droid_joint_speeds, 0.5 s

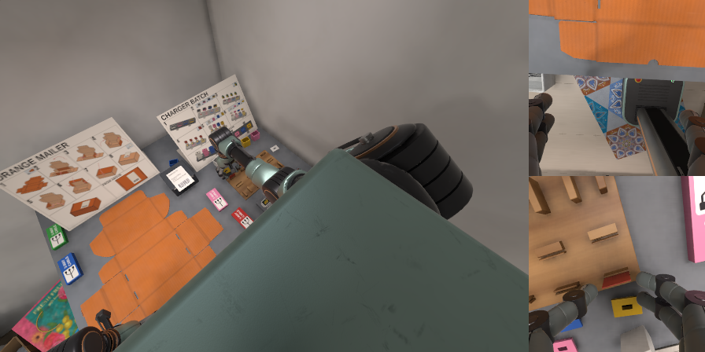R joints 24 2 61 2 -85 -76, 541 -255 51, 0 0 -100, 25 97 0, 40, tips 0 -29 146, 12 28 147, -12 28 146. L joints -30 15 133 13 -102 100, 250 270 141, 0 0 -100, 0 -100 0, 126, tips 0 75 145, 12 -74 147, -12 -74 147. Torso joints 870. Base. Camera 99 -46 817, 36 -35 -86, -69 -72 0

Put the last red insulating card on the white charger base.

[0.00, 0.00, -0.03, 0.00, 0.03, 0.00, 0.84, 0.000, 0.022, 0.000, 0.000, -0.016, 0.000, 0.000, -0.014, 0.000, 0.00, 0.00, 0.00, 0.00, 0.00, 0.00, 0.00, 0.000, 0.000, 0.000, 0.000, 0.000, 0.000, 0.000, 0.000, 0.000, 0.000, 0.000, 0.000, 0.000]
